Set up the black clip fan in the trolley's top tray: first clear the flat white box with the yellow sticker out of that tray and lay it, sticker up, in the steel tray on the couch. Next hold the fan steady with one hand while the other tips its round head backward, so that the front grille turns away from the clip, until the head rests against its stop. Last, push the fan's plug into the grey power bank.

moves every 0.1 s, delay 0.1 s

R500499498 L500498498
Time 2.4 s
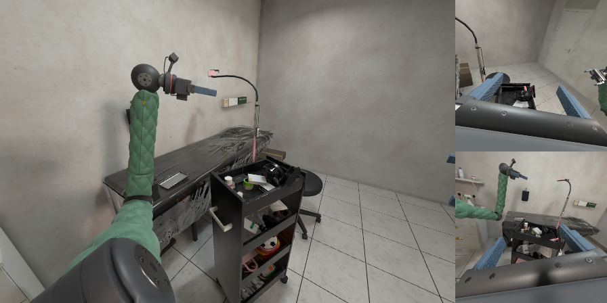C523 R612546318429507570563462567110e653639199 L488509407594520527528501404110e406619383

hold
L504498498501501501500
L510499499501502502500
L516500499501502503500
L521501499501503504500
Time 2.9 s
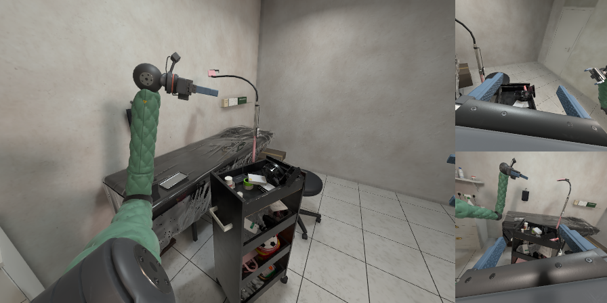C523 R613546317429507570563462568110e653639199 L491509407594522526526502403110e405616383

L527503498502505505500
L532505499502506505500
L535508499502506506500
L539512499502507508500
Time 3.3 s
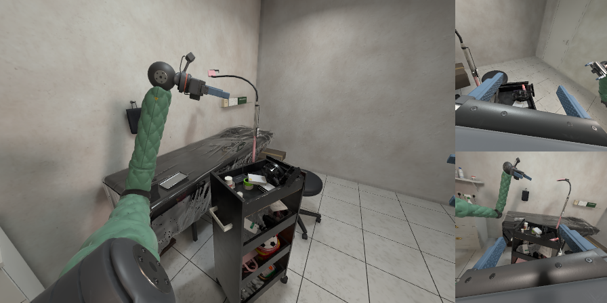C523 R613546317429507570563462568110e653639199 L503512408594528520519506402110e403609385

L541516500502507508500
L541520501501507508500
L540526502501507509500
L538531504501506510500
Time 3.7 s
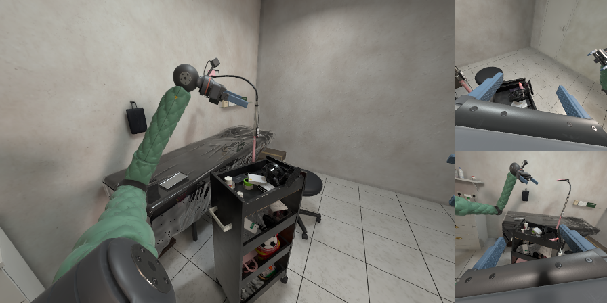C523 R612546317429507570563462568110e653639199 L521520408591540511507510401110e400599387

L535535505500505509500e489472501
L531540507499505509500e488471500
L525544508499504509500e489472499
L519546510499503509500e488472498
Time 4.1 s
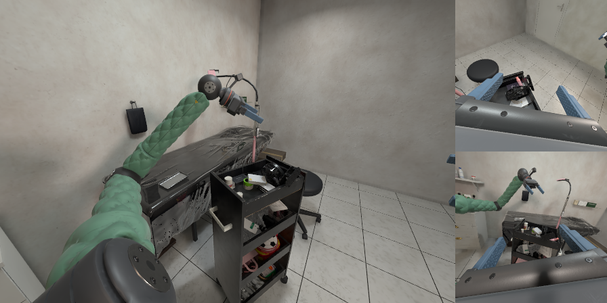C523 R612546317429507570563462568110e653639199 L536537411585553503497510401110e394586387

L513548511499502509500e488473497
L507549512498502509500e490476497
L502548513498501508500e492479497
L497547513498500507500e491483496
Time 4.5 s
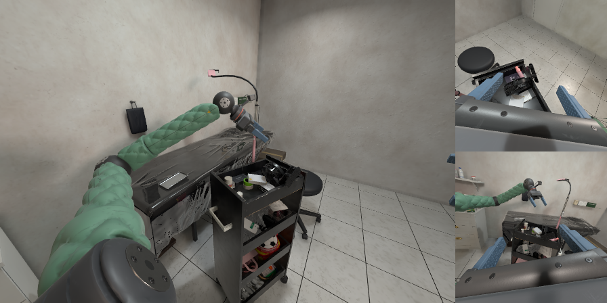C523 R612546317429507570563462568110e653639199 L541556416578563499493508401110e389576385

L493544512498499506500e495489497
L490538512499499506500e496493498
R500498499 L489535511499499505500e496495498
L488530509499499505500e497498498
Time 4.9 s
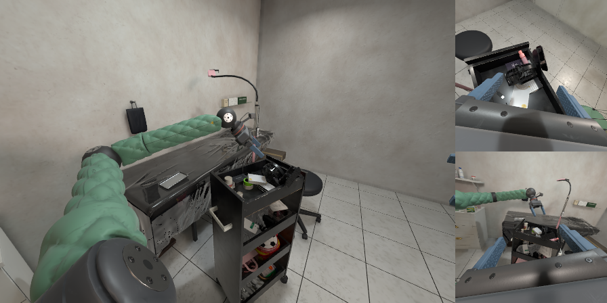C523 R612546317429507570563462568110e653639199 L539578423571571498493504400110e383564382

L489524506499499504500
L490518505499498503500
L492514503
L495506501500500501500
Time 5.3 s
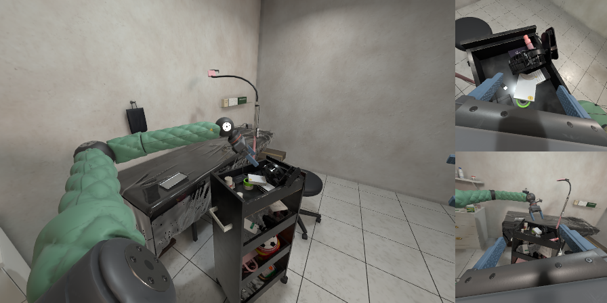C523 R612547317429507570563462568110e653639199 L535588426567574498495502400110e381561380

L498501500500500501500
hold
hold
hold
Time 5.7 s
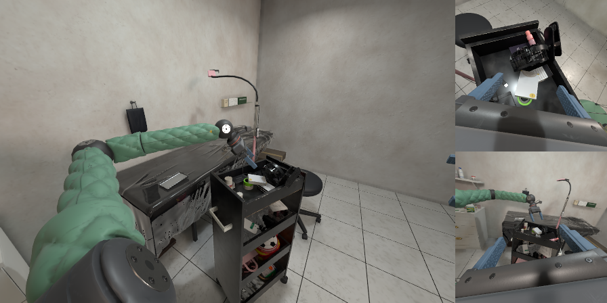C523 R612547318429507570563462568110e653639199 L534590427567575498495501400110e381560380

hold
hold
L499497498
L498496497
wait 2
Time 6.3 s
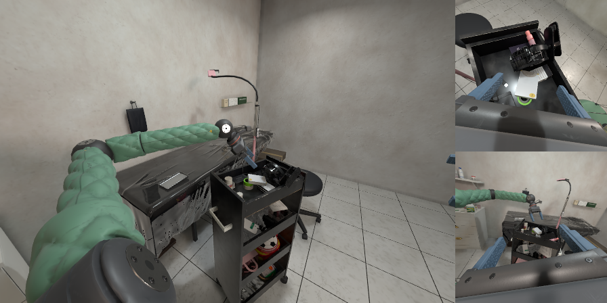C523 R612547317429507570563462568110e653639199 L534590427567575498495502400110e380559379

hold
L500499498500500500497
L501503498
L503510498
L506520499500500500497
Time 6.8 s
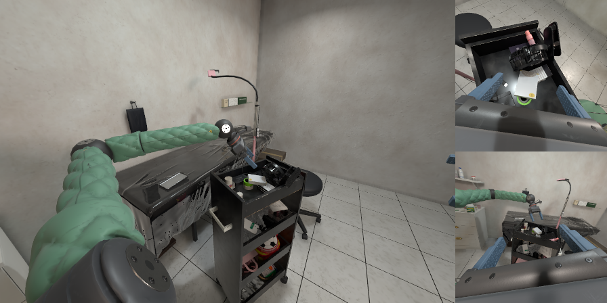C523 R612547318429507570563462568110e653639199 L534591426567575498495501400107e381560380

L508528499500500501497
L509534499499500501497
L510534499499500500497e512527509
L508528499500500500497e511522507
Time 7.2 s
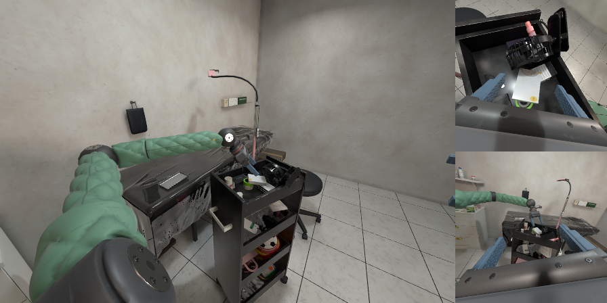C523 R612547318429507570563462568110e653639199 L537603426566575497495500400103e383567382

L506519499501500500497
L503513499500500500497
L501509498500500500497
L500504498500500500497
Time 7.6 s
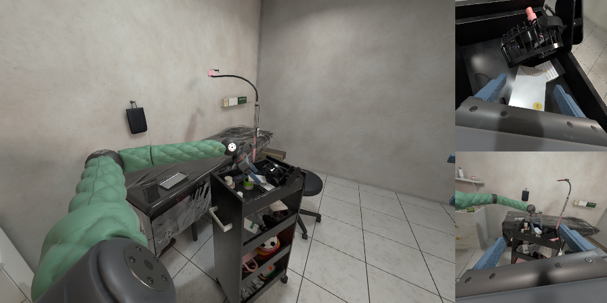C523 R612546317429507570563462567110e653639199 L540613427566575497495500400095e386571383

L500500499500500500497
L500498499500500500497
L500497499501500500497
L500498499501500500497
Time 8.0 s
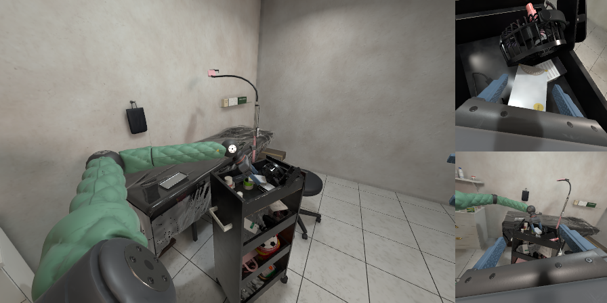C523 R612546317429507570563462568110e653639199 L540614427566575497495500400091e386572383

L500498499500500500497
L499498498500500500497
L499498498500500500497
L500498499500500500497
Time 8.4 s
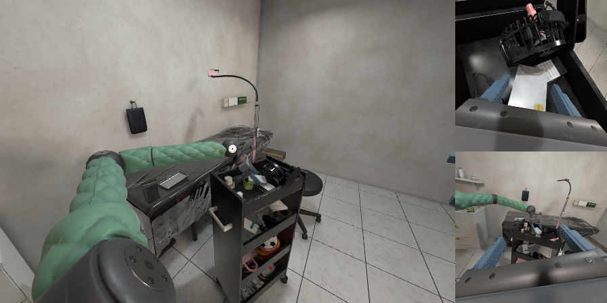C523 R612546317429507570563462568110e653639199 L540614426566575497495500400083e386571383

L500498499500500500497
L500498499500500500497
L499498499500500500497
L499498499500500500497
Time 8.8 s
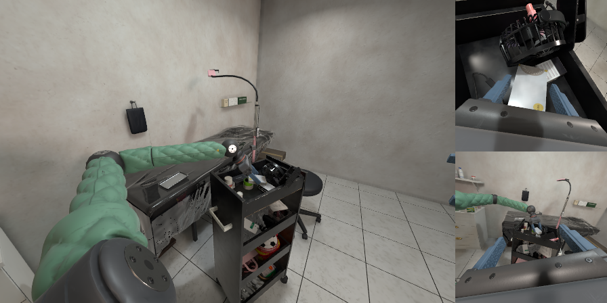C523 R612546317429507570563462568110e653639199 L540614427566575497495500400079e386572383

L500498498500500500497
L500498498500500500497
L500498499501500500497
L499498499501500500497
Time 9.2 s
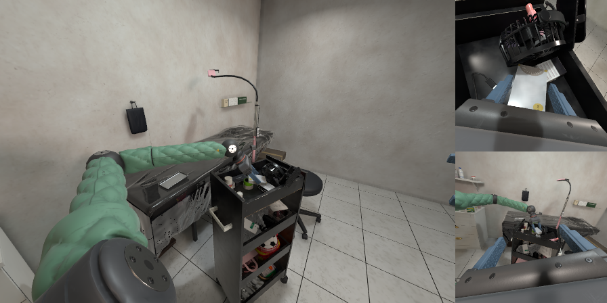C523 R612546317429507570563462568110e653639199 L541614426566575496495500400073e386572383

L499498499500500500497
L500498499500500500497
L500498499500500500497
L500498498500500500497
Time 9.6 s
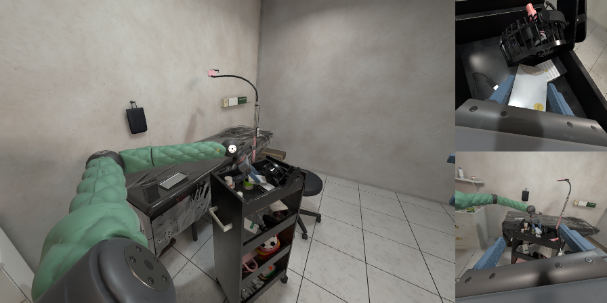C523 R612546317429507570563462568110e653639199 L541614427566575497495500400066e386572383

hold
L499498499500500500497
L499498499
hold
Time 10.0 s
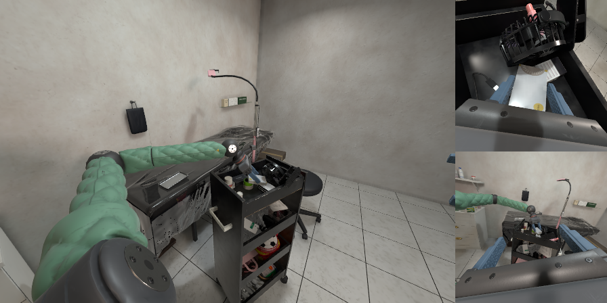C523 R612546317429507570563462568110e653639199 L540614427566575497495500400065e386572383

L500498498500500500497
hold
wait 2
L496492499
L490485499
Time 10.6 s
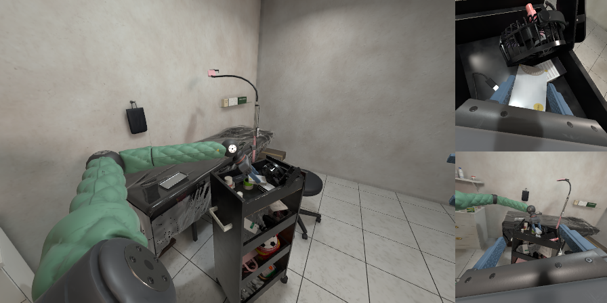C523 R612546317429507570563462568110e653639199 L540613426566575497495500400065e385571383

L482473500501498500500
L475463501501496499500
L468456501501492498500
R499499499 L462455502502488498500
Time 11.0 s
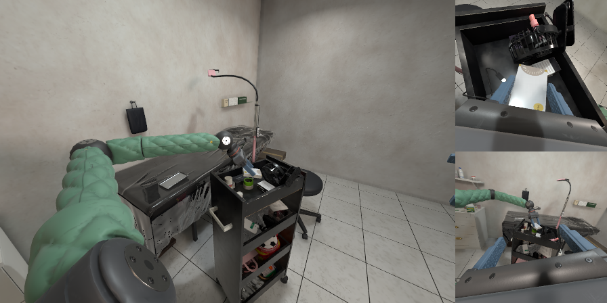C523 R612546317429507570563462567110e653639198 L532602427567575500499501400065e380560379

R498500502499502501500 L457466504502486497500
R497502506498504501500 L454482505502487497500e477450463
R495505513496507502494 L449491507502486497500e478459461
R491508524494512503500 L443497508502486497500e480462459
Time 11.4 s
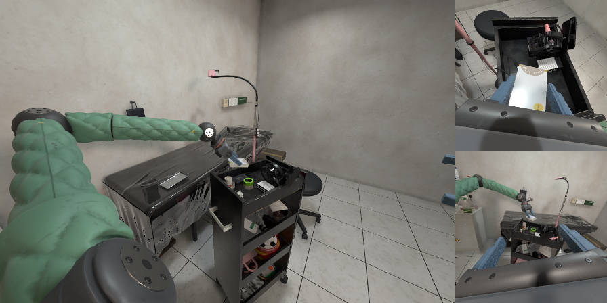C522 R611547320432508573566464566110e653639199 L513590430568572516520503402065e367531363

R488511533491517505488 L439501508502485497500e482466458
R485514539489522506500e504489515 L437504509502484498500e484471460
R484517543488524506494e500490526 L438509508502484498500
R483518545487525507500e494493539 L440516508502484497500
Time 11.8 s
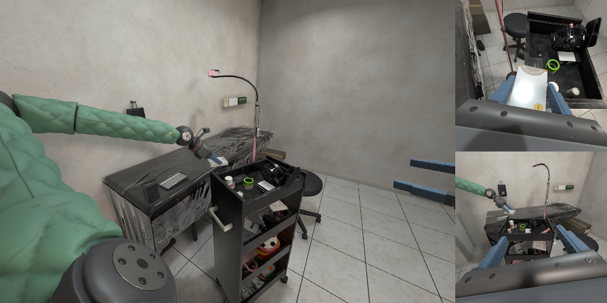C522 R605554339457517589587480546092e655634205 L483593435564567536545505411065e357512338

R484518545487525507494e487497550 L442521508502484497500
R483518545487526507500 L442524508502484497500
R483518544487526507493 L442525507502484497500
R483518543487526507500 L441525507502484498500
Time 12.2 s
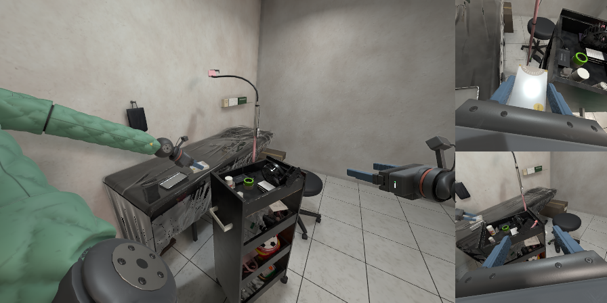C523 R599562356485529594598495518079e651633221 L461602439559563551563504422065e355506329

R484518541487526506494 L444523506502485498500
R483519541486526506500 L450521506502486498500
R481519541486526507494e471476562 L459517505502489498500
R481519540486526507500e484456554 L472511503502492499500
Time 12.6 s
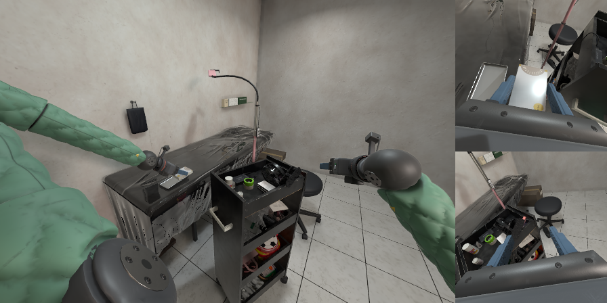C523 R592572377518550585597506476067e637627253 L437613442548560565579503439065e360496327

R480518539487526507494e492440550 L484505500
R482517538487525507500e490434548 L494500498500498500500
R481518537487525507494e481436548
R481517537487525507500e472435549
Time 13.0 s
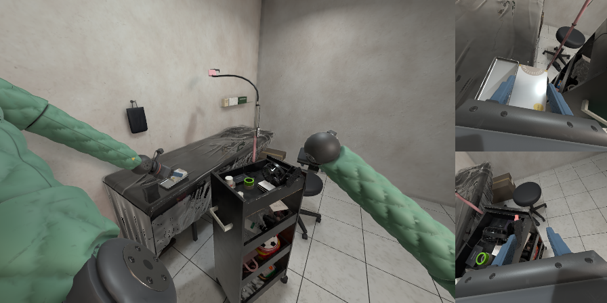C523 R584580394541567562580507440055e633600274 L433615443545559567582503442065e362493327

R481516534487523506500e466441545
R482513530489520506500e463449540
R486509523492516505500e466462531
R491506514495510503500e474477521 L500498498
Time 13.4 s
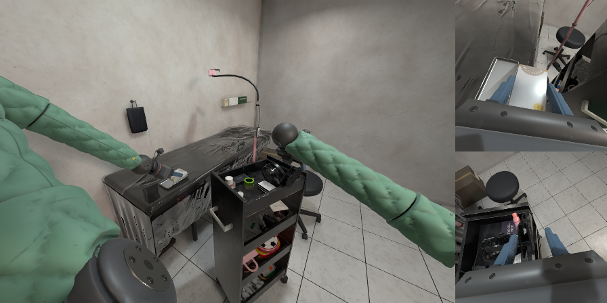C523 R577587408550579536557501418055e620578289 L433615442545559567582503442065e363493327

R495502508497506502500e481487514
hold
R499499499
hold
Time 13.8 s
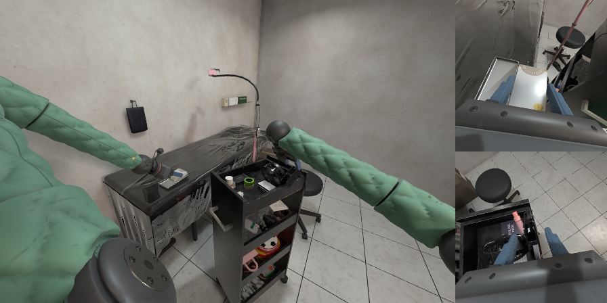C523 R576588410550581531552500415055e617574292 L433615442545559567582503442065e363493327

L500498499
hold
hold
R500497497 L501498499
R500496497
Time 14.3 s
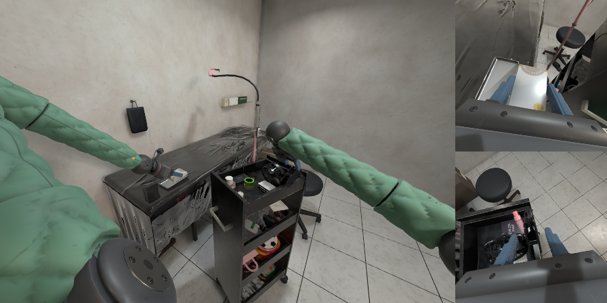C523 R575588410550581531553500415055e617574291 L433615442545559567582503442065e363493327

L501498499
hold
hold
L497500503
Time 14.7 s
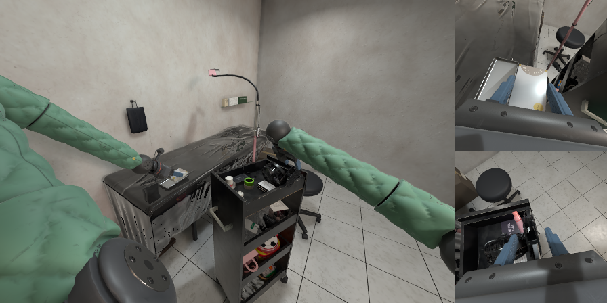C523 R575588410550581531553500415055e617574291 L433615442545559567582503442065e363493327

L493503509
L487506518
L482509525
L483509525
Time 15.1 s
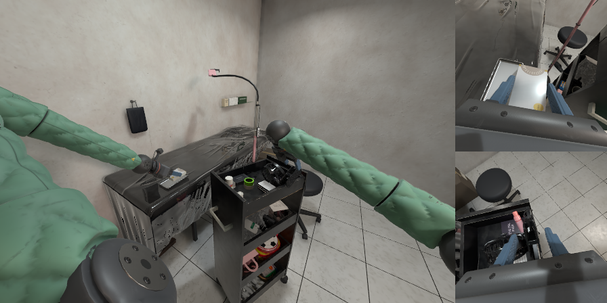C523 R575588410550581531553500415055e617574292 L428618450545559567581503442065e355505327

L485507521
L487506518500500500500
L489507517e482552503
L490515516e488549509
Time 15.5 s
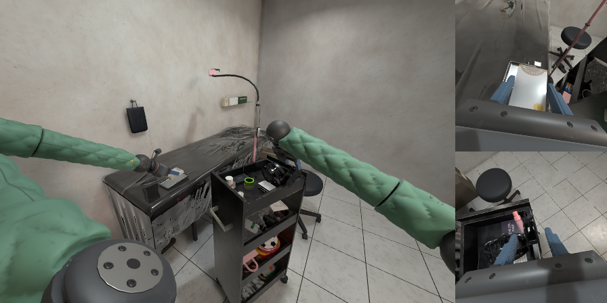C523 R576588410550581531553500415055e617574291 L423622459546559567581502442065e346524326

L491524516e493546514
L494524510e498534515
L498519503e501522513
L500511499500500500500e502514511
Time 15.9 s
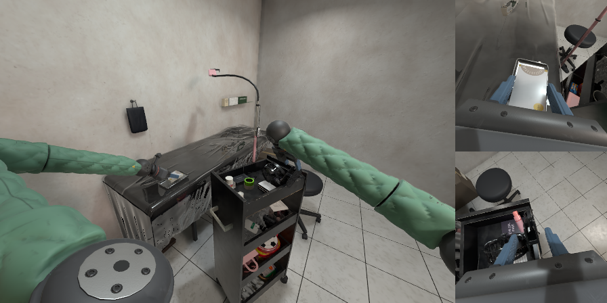C523 R576588410550581531553500415055e617574291 L421633464546559567581502442065e345537328

L500506499e502511509
L500503499e501511507
L500500499500500500507e501510506
Le500508504
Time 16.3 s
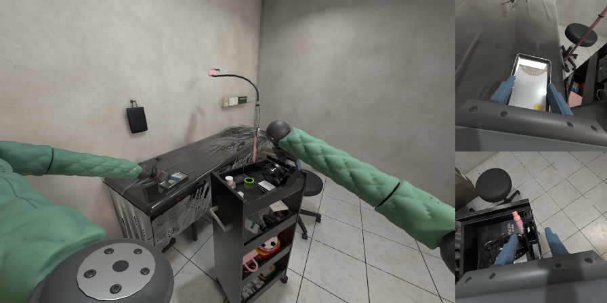C523 R576588410550581531553500415055e617574291 L420635464546559566581502442065e345538330

L500498498
hold
hold
hold
L501491499
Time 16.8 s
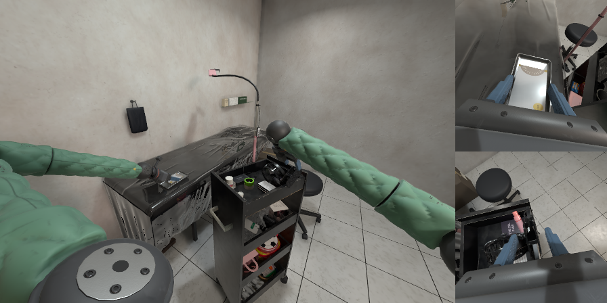C523 R576588410550581531553500415055e617574291 L420636464546559566581502442072e345538330

L502482499
L505470498499499499500
L510463497497499499500
L520467495492498499500e513476512
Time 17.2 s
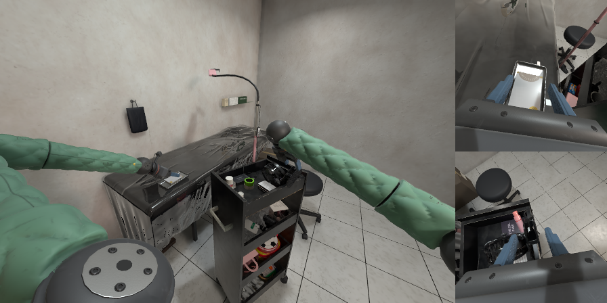C523 R576588410550581531553500415055e618574291 L423625464546560565582500442072e346530328

L530476493488496498500e514480516
L535480493486495498503e513490519
L541478493483494498500e514494522
L549474491479493497504e518495528
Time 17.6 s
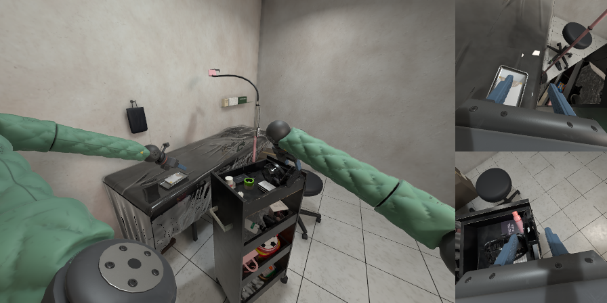C523 R575588410550581531553500415055e617574291 L438615461543572554586486450075e352520334

L553473489478493497500e518500531
L554472488478493497500
L555471488477492496500
L555471488477492496503
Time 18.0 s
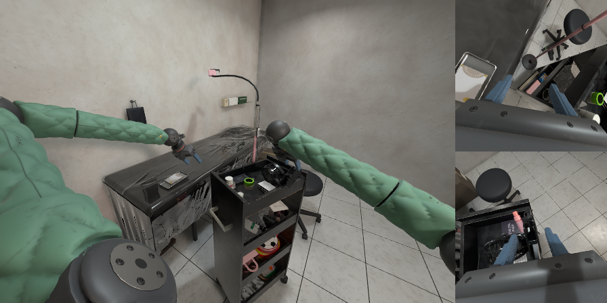C523 R575588410550581531553500415055e617574291 L461604457541585532589468468076e360519345

L555471489477493497500
L554471489477493497500
L555475488477493496500e524546546
R500498498 L555480488478493496500
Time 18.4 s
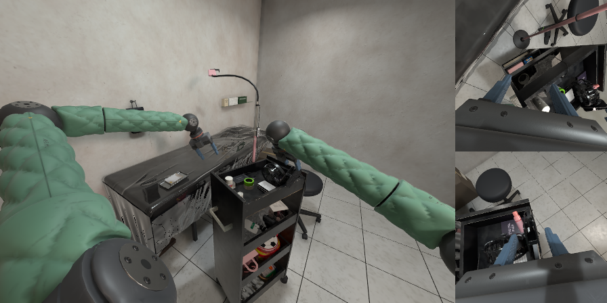C523 R575588410550581531553500415055e617574291 L484593452543590506590457491079e368530361

L549488489481494497500
L540496491485495498500
L535499492487496498500
L535500492487496498500
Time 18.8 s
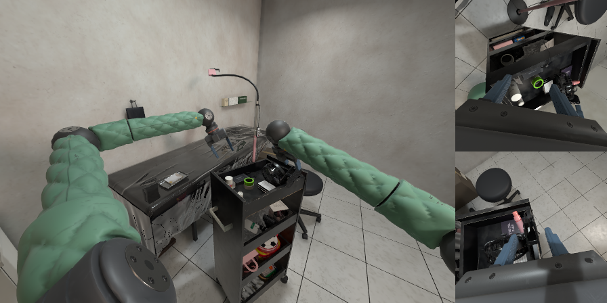C523 R575588409550581531553500415055e617574291 L501590448546588489589455508079e376547373

L535501492487496498500
L535502492487496498500
L536502492487495498500
L544503491485494497500
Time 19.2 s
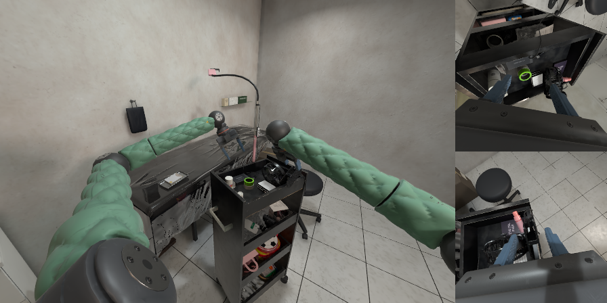C523 R575588409550581531553500415055e617574291 L518592445550583473586456525079e394580386

R499498498 L554503489481494497500
L556503489480494497500e561549519
R500499499 L551502491482494497500
L535500493487495498500
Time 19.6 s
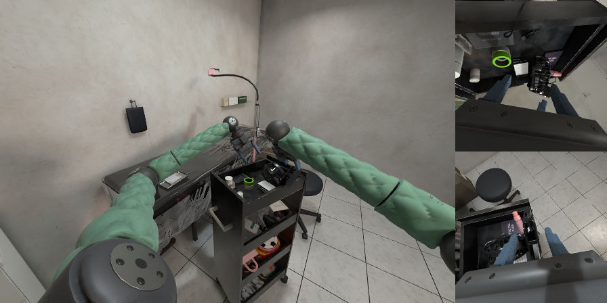C523 R575588409550581531553500415055e616574291 L540594441556571457582463544079e415598393

R499497498500500500500 L523499494491497499500
L510498497
hold
L500498499500500499500
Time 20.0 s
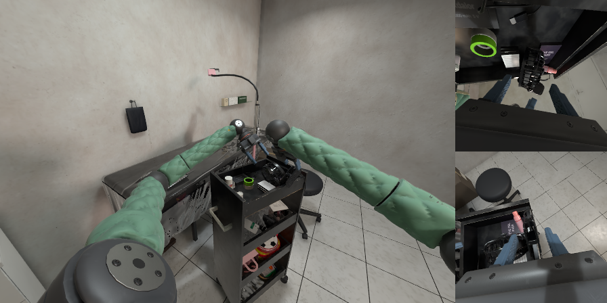C523 R575588409550581531553500415055e616574291 L547594440557567452580466549079e421601394

hold
R500499499500500500494
R502502499 L502501497
R504506501e498498501 L505505494
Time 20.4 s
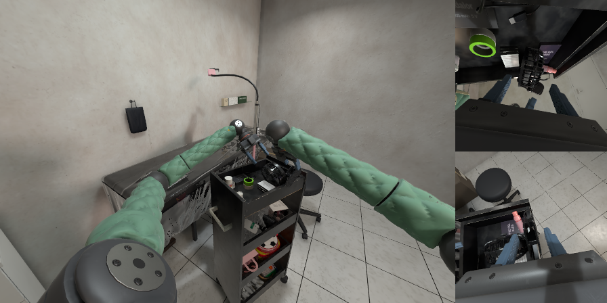C523 R575589409550581530553499415049e616574291 L547595440558566452580466549079e421601394

R508513504e501490500 L511511489
R512519507e503482499 L515515486
R513520506e501490500 L515516486
R512516505 L513513488
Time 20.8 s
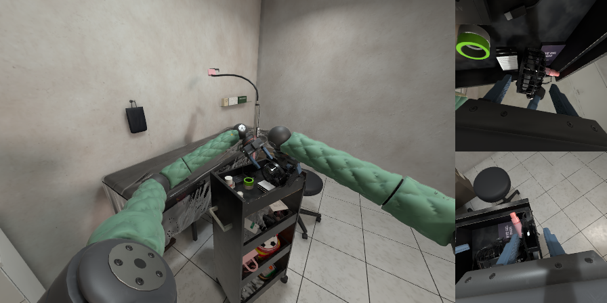C523 R580596412550581530553499415049e619568289 L553601435558566452580466549079e422605393

R508512504 L509509491
R505508503 L507506493
R502503500 L504503495
hold
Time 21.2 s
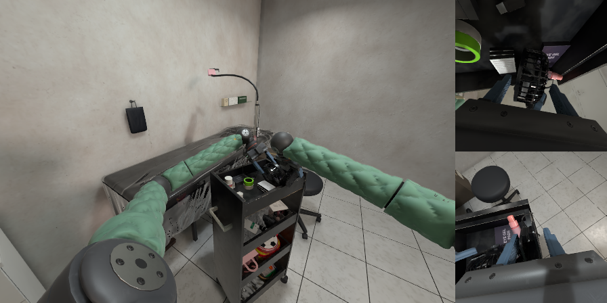C523 R582601414550581530553499415049e619570289 L556605432558566452580466549079e423607393

hold
R500498499501500500460 L499498499500499499463
R500499499501500500460
R500499499500500500460 L500498499
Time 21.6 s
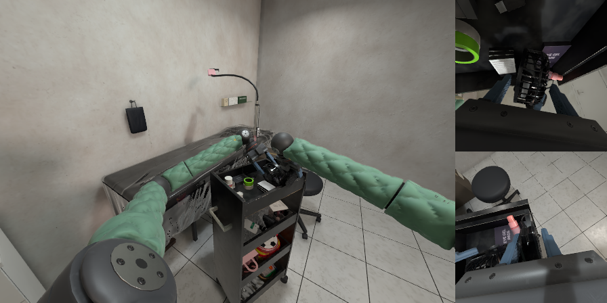C523 R582601414550581531553500415027e620570289 L556605432559566453579465550063e423607393

hold
hold
hold
L500497499502503501500
L501497499503507501500
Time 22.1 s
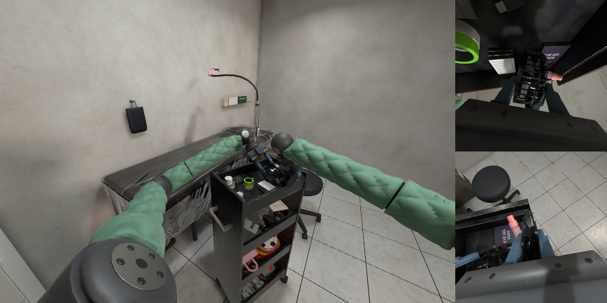C523 R582601414550581531553500415027e620570289 L556605433558566452579466550056e423607393

L501497499504511502500
L501497500505515503500
L502497500506517503500
L503497500506518503500
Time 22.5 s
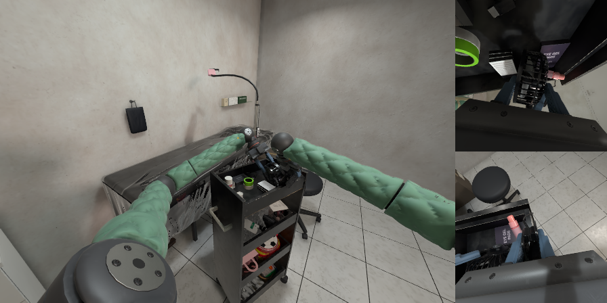C523 R582601414550581531552501415027e620570289 L557605433551569448586466538056e429606395

L503497500506519504500e532493509
L503497500506518504500e527485510
L502497499506517503500e523482510
L501497499506515503500e519483508
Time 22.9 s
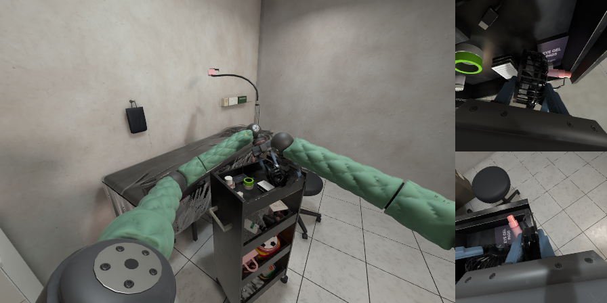C523 R582601414550581531552500415027e619570289 L558604434532576443594468511056e441600400

L500497499504510502500
hold
hold
hold
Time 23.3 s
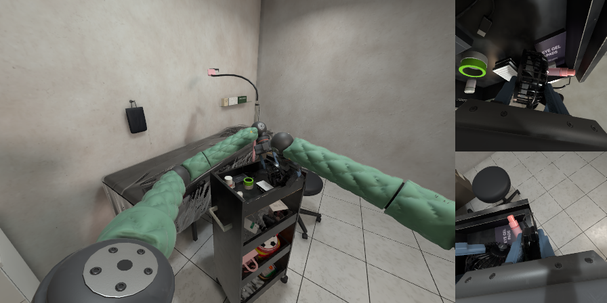C523 R582601414550581531553501415027e619570289 L559603435525578442595470501056e443597401

L500498498503506501500e510496502
L501497498504509502500
L501497498504510502500e515491504
L501498499504511502500
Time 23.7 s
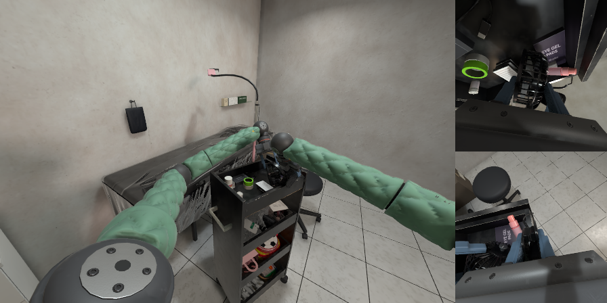C523 R582601414550581532553501415027e619570289 L559603435519580443596472492056e446594402

L501498499504510501500e515491504
L501498499503508501500
L500498498504508501500e512490504
L500498498504509502500
